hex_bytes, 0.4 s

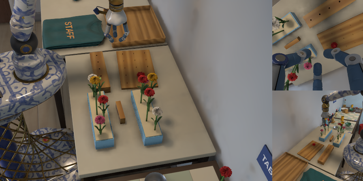R -49 910 1206, 0 100 0, 75 1 67, 27, tips 0 -23 146, 19 11 146, -18 10 147. Base. Camera 1225, 3 72 70, 100 -4 0

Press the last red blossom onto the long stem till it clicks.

9BBB0796C7FD7F549CCED8008008008008008007EA803800800800800
